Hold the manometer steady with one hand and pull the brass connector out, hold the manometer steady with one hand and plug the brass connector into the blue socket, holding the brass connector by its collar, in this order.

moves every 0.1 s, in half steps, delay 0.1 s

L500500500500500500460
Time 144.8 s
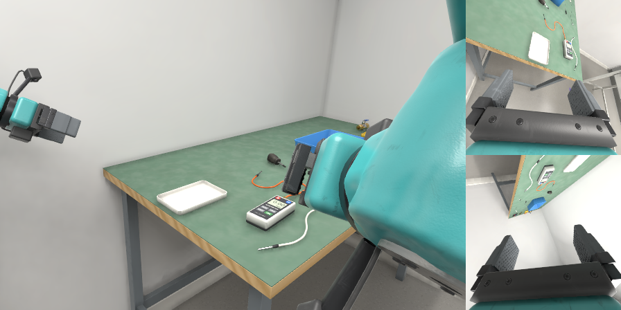C520 R527534319509544589405478520094 L410554422575547547565463434094

R499504509497494498500 L510504502499502502460
R496512519491486491500 L530508506498504503461
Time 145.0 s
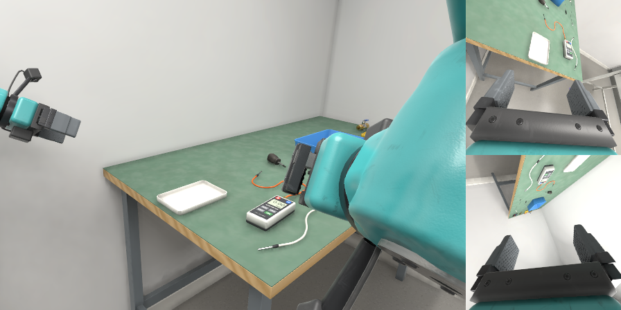C520 R527534320508545589404479519094 L411554422575547546565463433082

R494522537486472485500 L554516513497508508500
R489530554479460478500 L577520520496512512500
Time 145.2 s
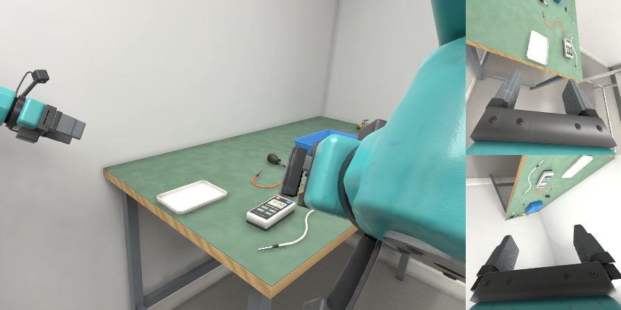C520 R526536323502549587402485510094 L416556424575550544564464432064

R489538568473452472500 L594524522495514514500
R488538570474450467500 L599524523497512515500
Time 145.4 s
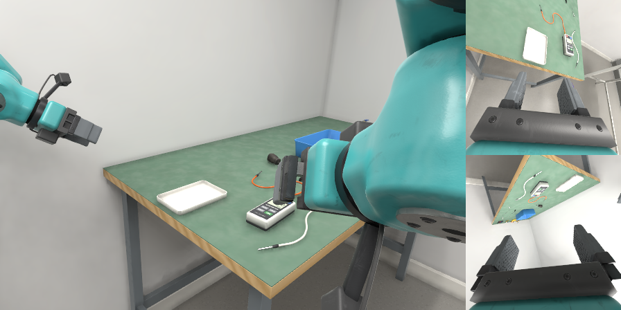C520 R525542333490561579401499488094 L430559427574556538562466429052

R488540572475448466500 L602524525497510515500
R490538574476448464500 L604522526497508515500
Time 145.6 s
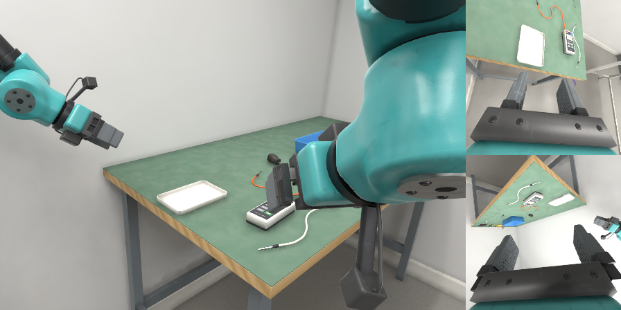C520 R524545339485567572404508473094 L438561429572559535561468427052

R490536574478450462500 L603520528499506516500
R490536576479450461500 L605520527500506514500
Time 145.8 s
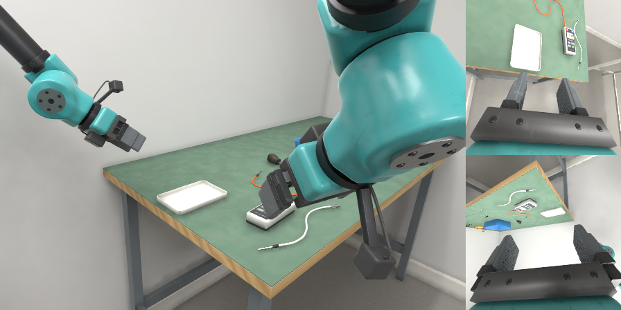C520 R523549347482576563413518454094 L450563432569564533561472426052

R490536576479450461500 L604522526500504514500
R493538576480450459500 L603520528500502514500
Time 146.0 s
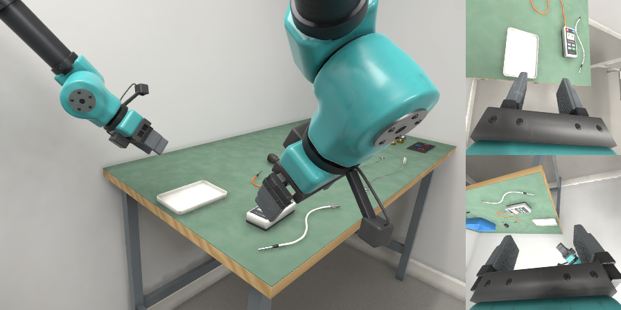C520 R521554358483585550431527432094 L464567435565569531561476425052

R494538579483448459500 L604520529498500513500
R493538580483450459500 L604520529499500512500
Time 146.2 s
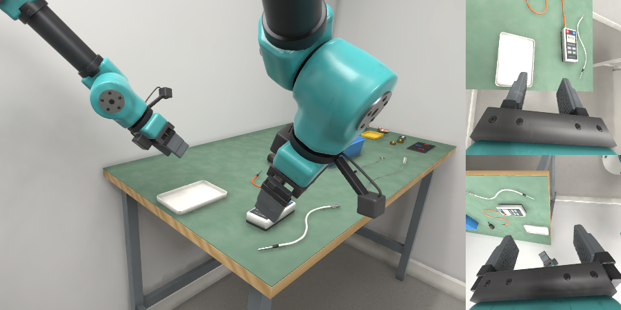C520 R521557364487589543446530422094 L473568438563572530562477425052

R495538584485450458500 L603520531499498512500
R495538584488450458500 L600520531499496512500
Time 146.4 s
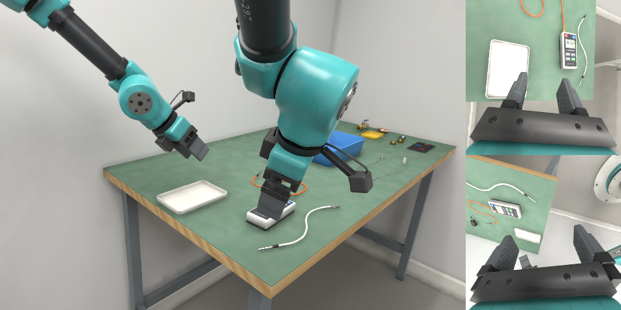C520 R520561374494593536467532411094 L485571441559575530564480425052

R496540585488448458500 L603520531499496509500
R496540590488448458500 L604522529499496509500
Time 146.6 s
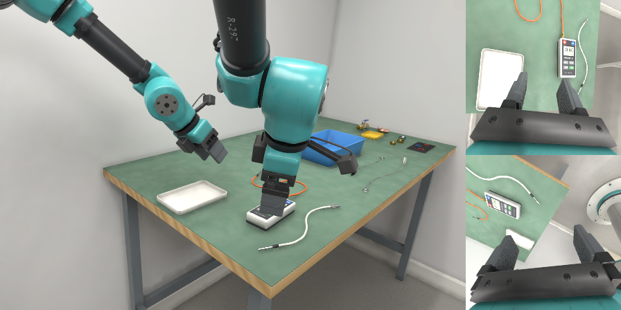C520 R520566384502595531491531405094 L496573444556577530565482426052

R497542591493448458500 L601524530499494509500
R497546595494446459500 L603528531497494508500
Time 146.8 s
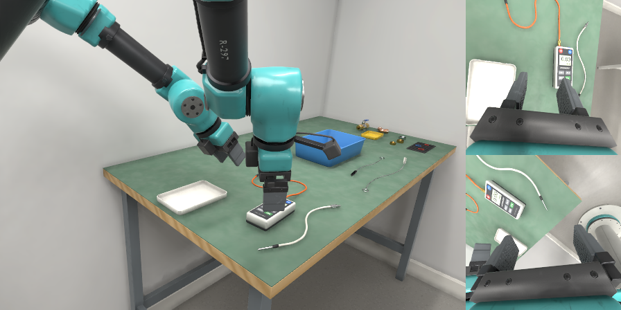C520 R519570394512595528515526405094 L508576447552580531567484428052

R497550595494448459500 L599530530497494505500
R498556601497446459500 L600536531497492505500
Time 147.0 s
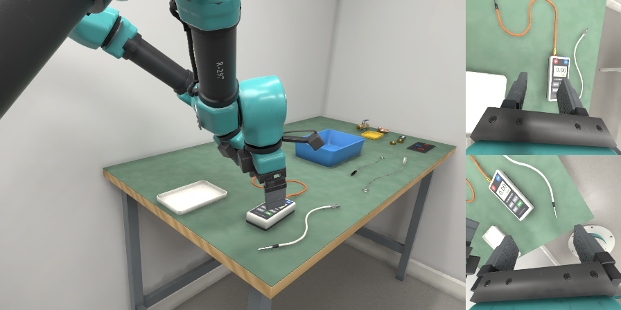C520 R519575405521593529538520409094 L519579450550581530569484430052

R501562593496448463500 L594542529498492503500
R503564583499452467500 L585550528498492503500
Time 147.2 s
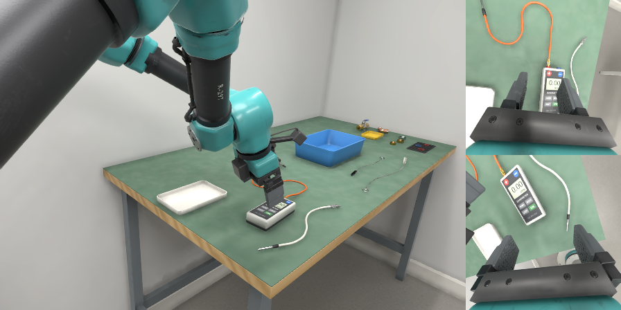C520 R518582415528591532558511419094 L529584453547583530571485432052

R505560562498460474500 L563548525496492502500
R507550535497472483500 L537542516496494502500
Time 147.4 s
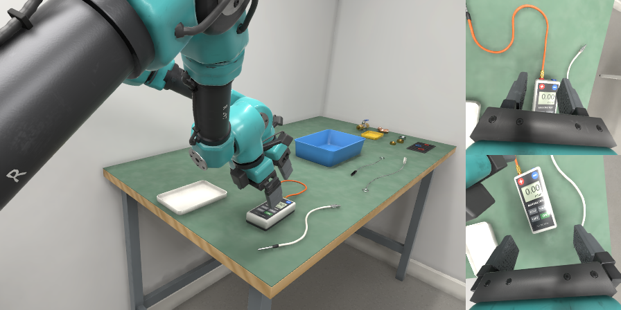C520 R518589423532588536571503429094 L537589455545584530573484434052

R506532516500484490500 L516526511499496502500
L507514505
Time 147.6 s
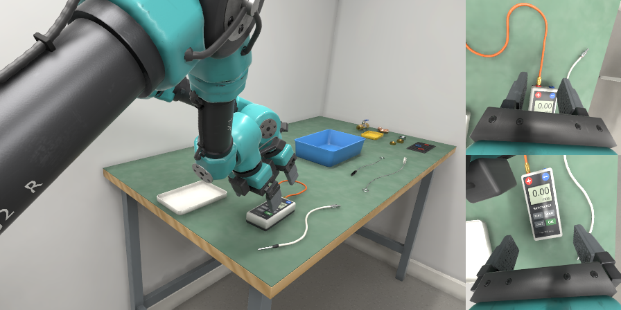C520 R519593425533587538576500435094 L539593456544585530575485435052

R503502500 L500502503
hold
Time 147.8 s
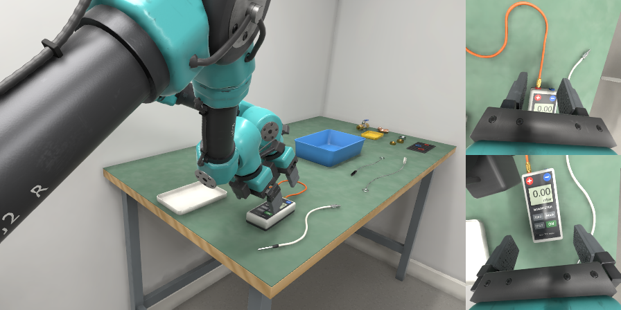C520 R519593425533587538576500435094 L539593457544585530575485435052

hold
hold
R504510498 L502510501500498500476
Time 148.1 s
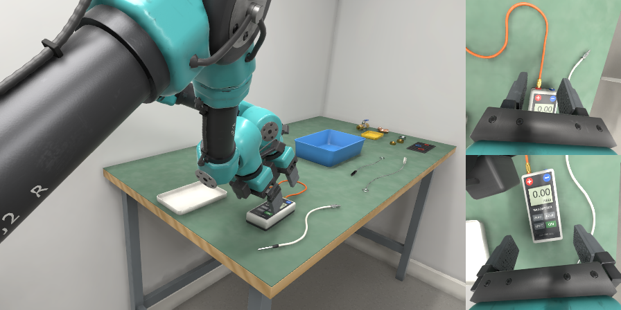C520 R519593425533587538576500435094 L539593457544585530575485435052

R507522497 L504522501
R508534503 L508536503
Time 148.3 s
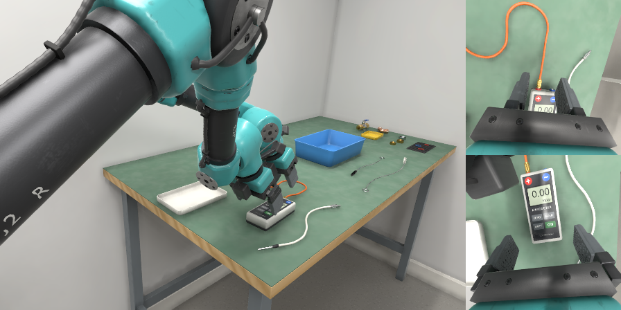C520 R520596425533587538576500434094 L540595457543585531575484436036

R510540507 L509542504
R510540507 L508542506
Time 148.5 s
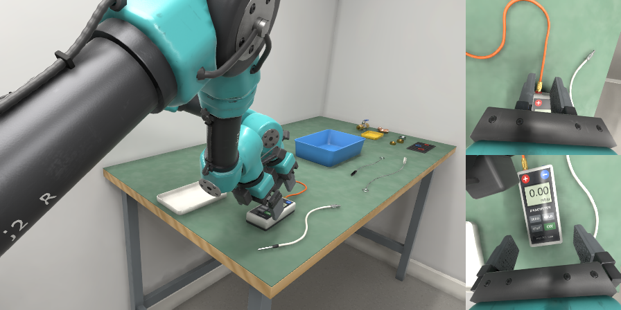C520 R521601426533587538576500434094 L541601457543585531575485436028

R505532506 L508534506
R504524505 L507526505
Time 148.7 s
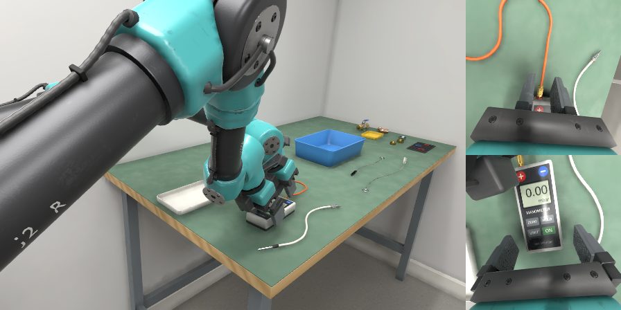C520 R522604427533587538576500434094 L542604458543585531575485436028

R503518502 L504518501
R502508501 L502508501
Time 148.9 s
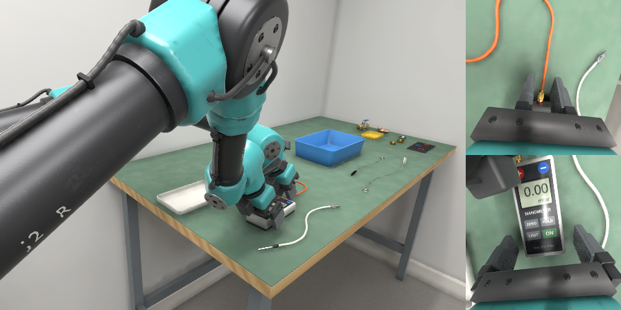C520 R522606427533587538576500435094 L542606458543585531575484436028

hold
hold
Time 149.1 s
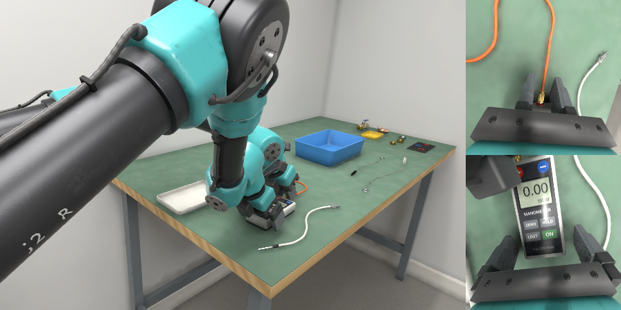C520 R522606427533587538576500434094 L542606458543585531575485436028

hold
R500500500500500500460 L500500500500500500472
R500500500500500500460
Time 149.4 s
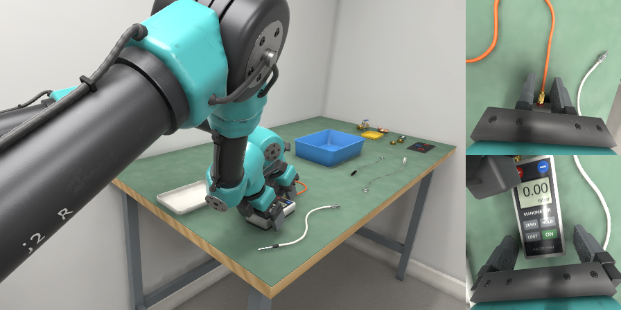C520 R522606427533587538576500434093 L542606458543585531575485436028

R500500500500500500460 L500500497
R500500500500500500460
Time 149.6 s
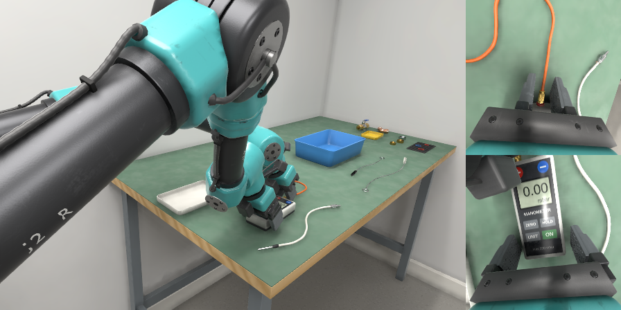C520 R522606427533587538576500434075 L542606458543585531575485436028

R500500500500500500460
R500500500500500500460
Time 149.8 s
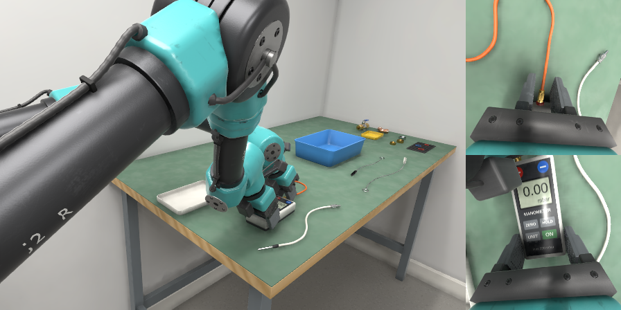C520 R522606427533587538576500434065 L542606458543585531575485436019

R500500500500500500490
R500500500500500500490
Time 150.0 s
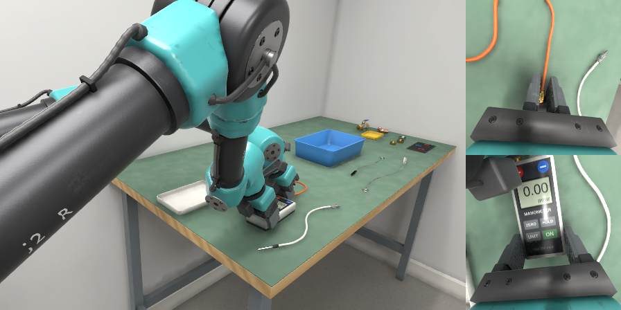C520 R522606427533587538576500434065 L542606458543585531575485436009

R500500500500500500490
hold
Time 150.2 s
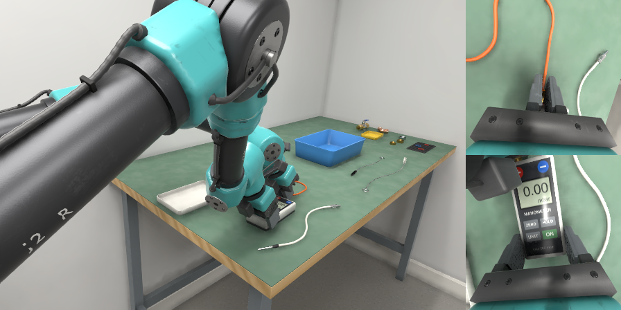C520 R522606427533587538575500434065 L542606458543585531575485436008

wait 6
L504500505
L507500507
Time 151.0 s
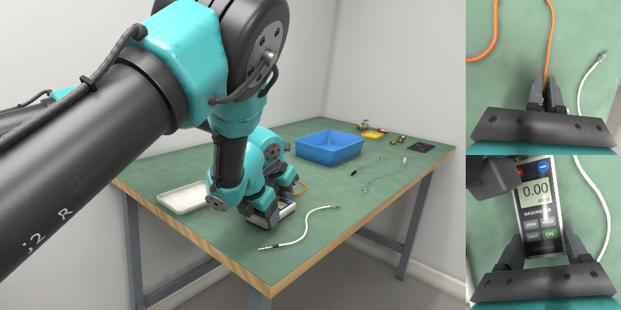C520 R522606427533587538575500434065 L542606458543585530575484436008

L511500512
L511498515
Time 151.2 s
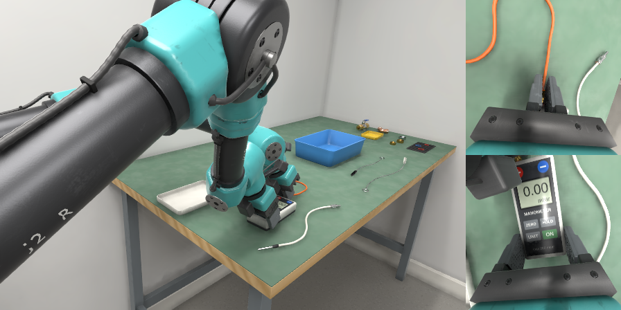C520 R522606427533587538575500434065 L543606459543585530575485436008

L513498519
L514500515
